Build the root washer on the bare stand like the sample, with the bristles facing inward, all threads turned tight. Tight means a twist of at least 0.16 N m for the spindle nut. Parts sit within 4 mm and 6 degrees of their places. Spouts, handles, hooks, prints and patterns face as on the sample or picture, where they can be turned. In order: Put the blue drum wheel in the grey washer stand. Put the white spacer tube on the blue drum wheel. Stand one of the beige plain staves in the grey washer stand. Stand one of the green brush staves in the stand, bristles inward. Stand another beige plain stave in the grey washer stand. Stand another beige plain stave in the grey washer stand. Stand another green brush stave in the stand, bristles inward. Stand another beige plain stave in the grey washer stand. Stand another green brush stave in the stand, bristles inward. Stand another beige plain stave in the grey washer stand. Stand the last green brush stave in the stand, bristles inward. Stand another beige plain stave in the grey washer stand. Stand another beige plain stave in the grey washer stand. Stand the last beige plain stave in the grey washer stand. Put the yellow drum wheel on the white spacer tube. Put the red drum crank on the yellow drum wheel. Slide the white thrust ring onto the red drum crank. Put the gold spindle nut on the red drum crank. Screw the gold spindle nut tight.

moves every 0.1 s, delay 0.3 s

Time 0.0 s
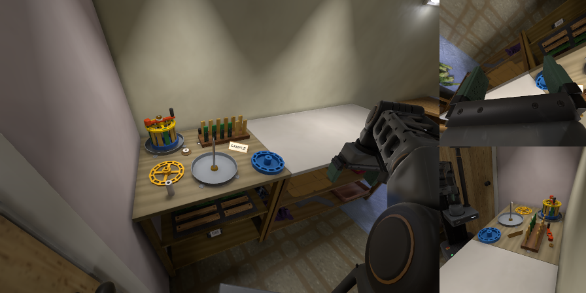C536 R598587328500600500401500513094e551539258

hold
R500498500
R500494500e500494500
R500488500e500487500
R500483500e500481500
R500478500e500479500
R500473500e500478500
R500473500e500478500
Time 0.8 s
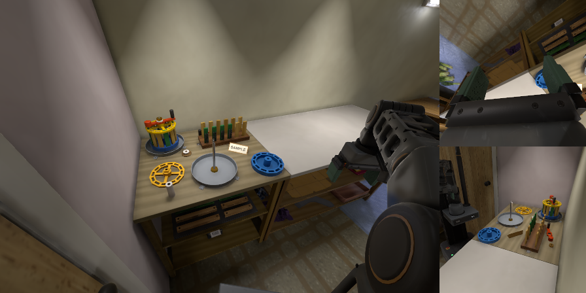C536 R598587328500600500401500513094e551540258

R500477500e500479500
R500479500e500479500
R500480500e500479500
R500479500e500479500
R500478500e500479500
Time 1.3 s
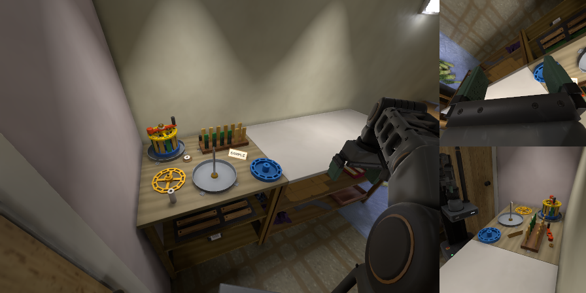C536 R598585328500600500401500513094e551541258

R500479500e500479500
R500480500e500479500
R500480500e500479500
R500479500e500479500
R500480500e500479500
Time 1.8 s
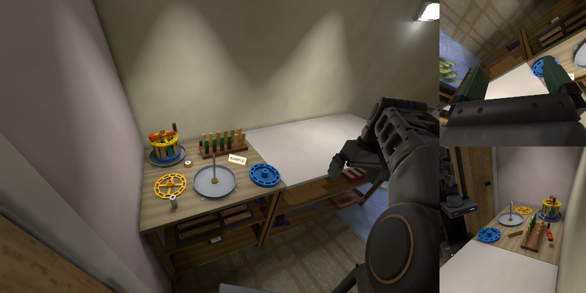C536 R598585328500600500401500513094e551539258

R500479500e500479500
R500480500e500479500
R500479500e500479500
R500481500e500479500
R500485500e500479500
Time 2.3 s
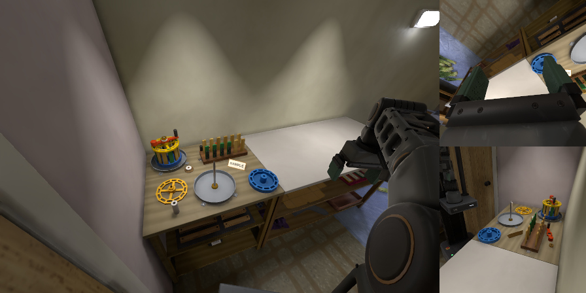C536 R598586328500600500401500513094e551541258

R500491500e500485500
hold
hold
hold
hold
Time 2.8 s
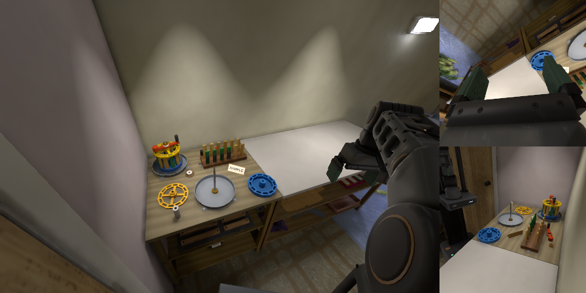C536 R598588328500600500401500513094e550540258

hold
B502500498
B511500488
B525499473
R502501503 B540498457
B551498446
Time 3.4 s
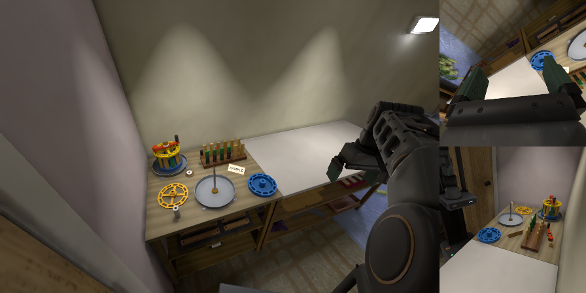C536 R598587328500600500401500513094e551539258

B559497440
B562496435
R501500500 B560496436
B554497445
B545498457
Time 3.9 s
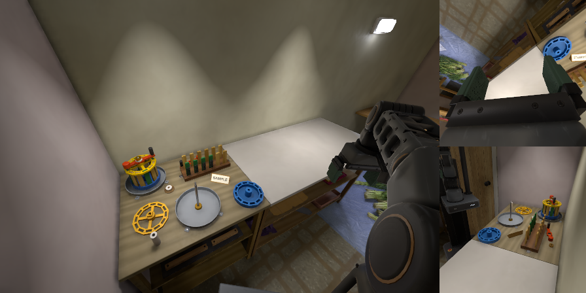C536 R598587328501600500401501513094e552539261

R499499499 B533499468
B517499483
B506500498
B503500512
R499500500 B506500524
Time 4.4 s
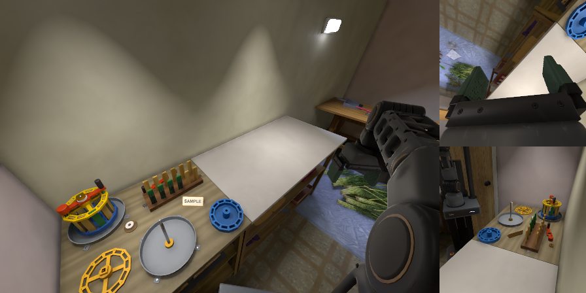C536 R598588328500600499401500513094e551539257

B510500536
R499500501 B514500547
B518501557
R499500501 B520501565
B522501572
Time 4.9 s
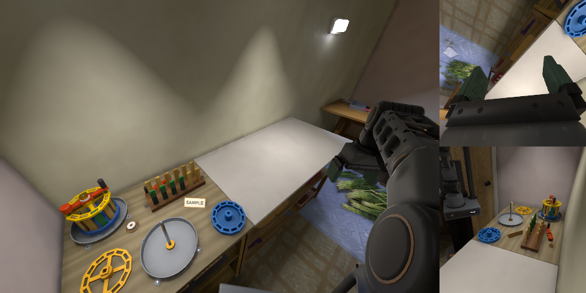C536 R598588328500600500401500513094e550539258

B524501577
B525502583
R500500502 B526502585
B525502583
B525502580
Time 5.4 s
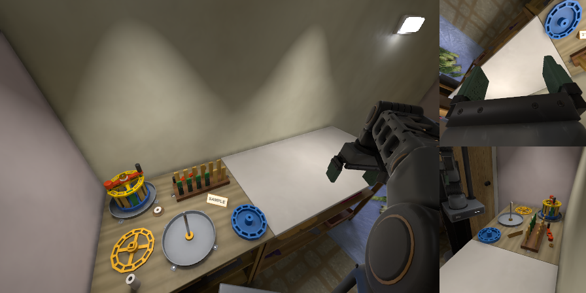C536 R598587328500600500401500513094e550539259

B524502579
B522502572
B520501564
B517501554
R500500499 B514501545
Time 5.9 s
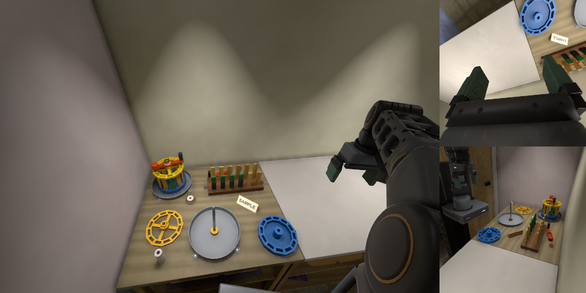C536 R598587328500600500401500513094e550539259

B511501535
B507501522
R501499500 B503500509
R502499499
hold
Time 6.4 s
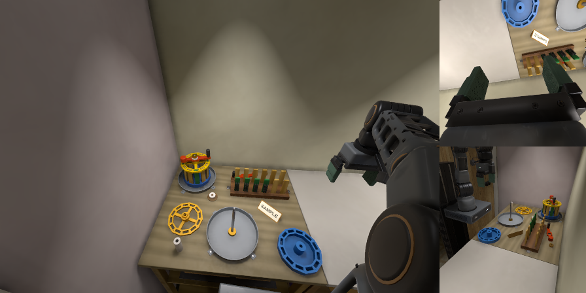C536 R598587328500600499401501513094e550539258

hold
hold
R499506500500502500460
R497513500500503500460
R494524501500506500460
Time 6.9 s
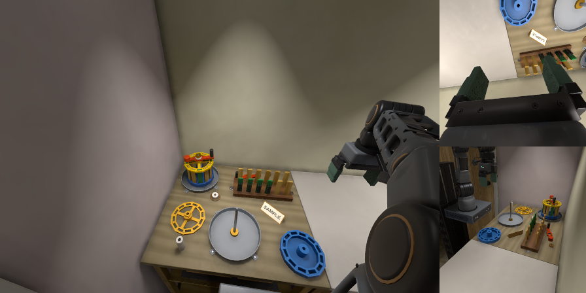C536 R598587328500600500401500513094e551539258

R492534502500509500500
R490544503500512500460
R489550503500514500466
R488554502500515500500
R487554502500514500500
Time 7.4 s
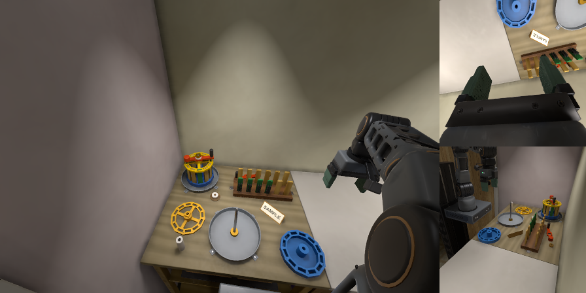C536 R596595328500600500402501520083e550539257

R487553502500514500500
R488553502501514500500
R488554502501515500500
R488554502500515500500
R487553503500514500500
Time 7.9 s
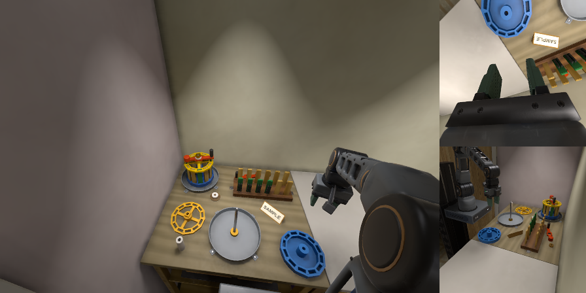C536 R590624330501600499411501546044e552540262

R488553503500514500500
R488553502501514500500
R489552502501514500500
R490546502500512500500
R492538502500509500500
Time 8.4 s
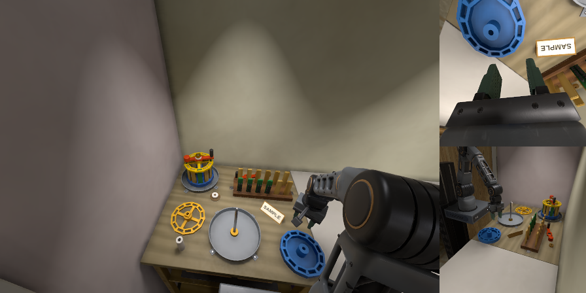C536 R583653331500600499426501567044e557544276

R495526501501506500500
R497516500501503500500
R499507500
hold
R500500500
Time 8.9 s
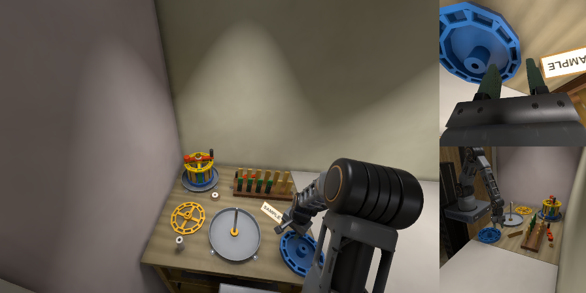C536 R578675332500600500440500580044e562552291

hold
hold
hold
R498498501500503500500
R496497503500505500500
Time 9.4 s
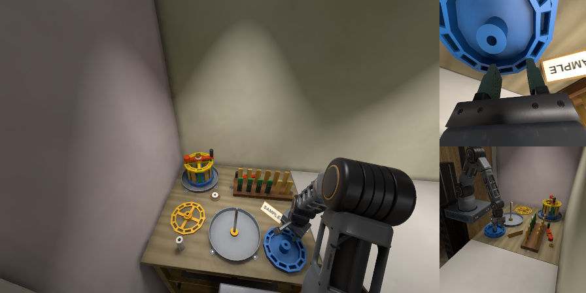C536 R578677332500600500441500581044e562553292

R494495505500509500500
R491495506500512501500
R488495508500516501500
R486496509499518500500
R486498510499519500500
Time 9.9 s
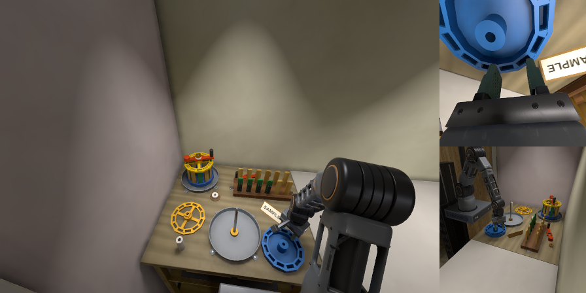C536 R577676332500600500445500584044e561553292

R486500509500519500500
R488502508500517500500
R490503506500513500500
R494504504500508500500
R497504503501505500500
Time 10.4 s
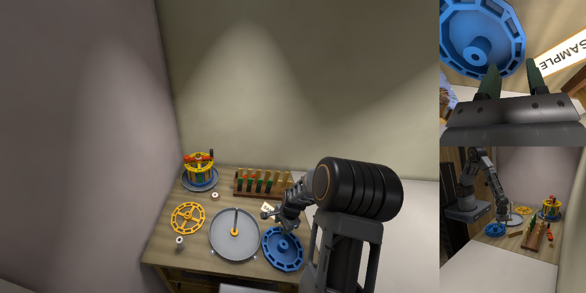C536 R570674337500600500476500597044e557553293

hold
R499501500
hold
hold
R500503500
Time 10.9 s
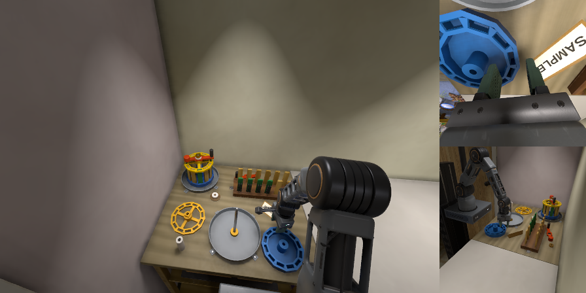C536 R567676339500600500491500600044e556554295

R500507500
R500514500
R500519500499499500500
R500521500
R500520500500500500460
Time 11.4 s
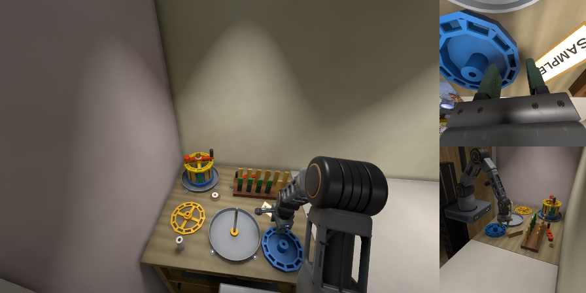C536 R567678339500600500491500600044e556555296

R500516500500500500460
R501510500500500500460
R500505500
hold
R500500500
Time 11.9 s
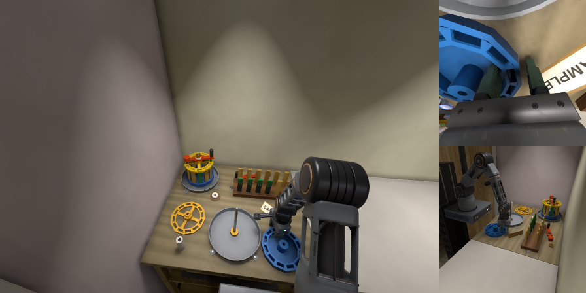C536 R567688339500600499490501599044e558561303

R500500500500500500460
hold
hold
hold
hold
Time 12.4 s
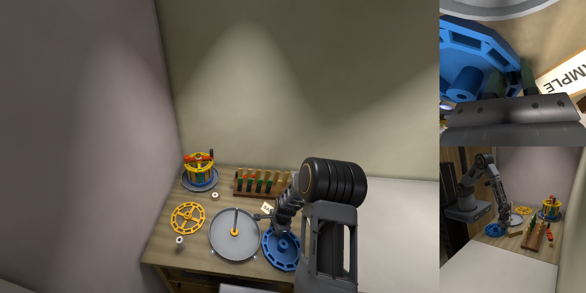C536 R567688339500600499490501599027e558562304

hold
R500494500
R499487500
R498475500500499500500
R496463501
R493452502499499500500
R492446502499498500500
R491444502
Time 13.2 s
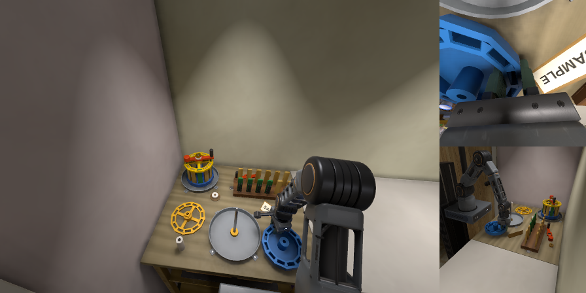C536 R566681339500600500489500599027e557558300

R491443502499498500500
R490444502499498500500
R489446503500497500500
R482454505500497501500
R474463508499496500500
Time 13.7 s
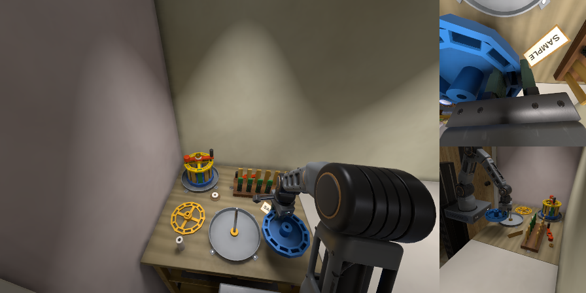C536 R562653341500600500486500599027e551546282

R464477510499494500500
R455487513499493500500
R449495514500492500500
R446498515500492500500
R446500515499492501500
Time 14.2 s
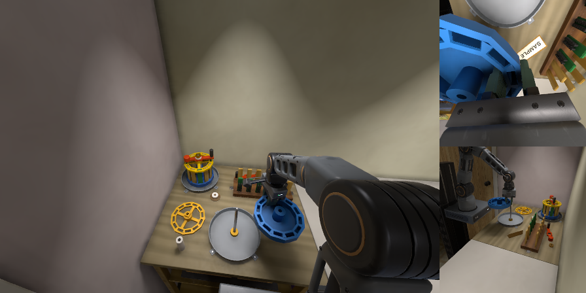C536 R551635344500600500480500598027e546542271

R447501515499492501500
R455503513499493500500
R465504510500494500500
R478505506500496500500
R488505503
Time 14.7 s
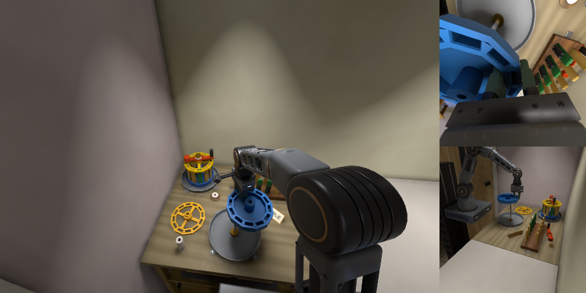C536 R523634352500600500466500594027e539544278

R495503501
hold
R500499500499499500500
hold
hold
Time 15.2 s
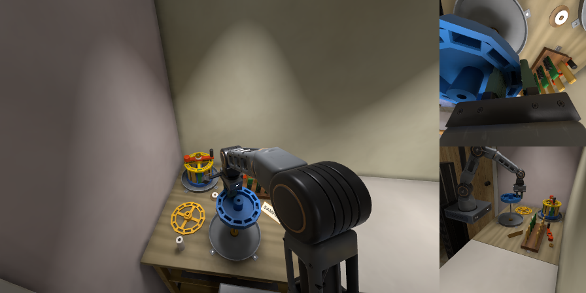C536 R512636355500600501461500592027e535547283

hold
R500500500
R499502500498500499500
R499504500
R499505500
R500506500
R500505500
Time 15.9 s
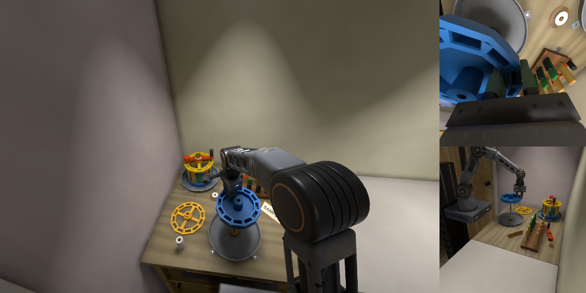C536 R512637355500600500460500592027e535547284

R500503500
hold
hold
hold
R501501500
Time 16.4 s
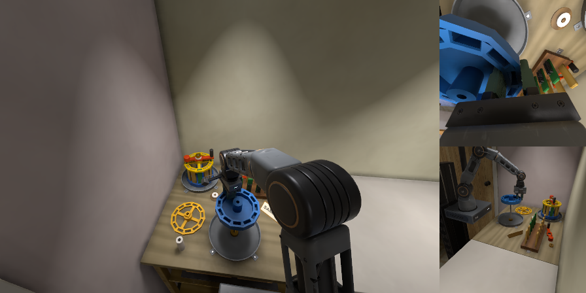C536 R512640355500600499460501592027e534548285

R501504499
R500508499
R500512500
R500519500
R500526500
R500534500
